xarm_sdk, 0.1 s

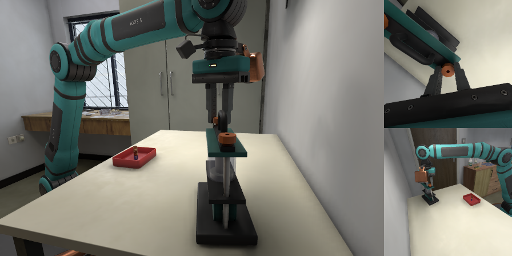R 861 -155 1019, 0 0 -100, -94 33 0, 25. Camera 961 -565 1090, -36 91 -22, 93 36 -2
arm.set_servo_cartesian([860.9, -154.7, 1018.7, 179.9, -0.1, -109.2])
arm.set_gripper_position(192)

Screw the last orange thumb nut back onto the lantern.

arm.set_servo_cartesian([861.4, -153.4, 1018.2, 179.8, -0.1, -145.7])
arm.set_gripper_position(125)
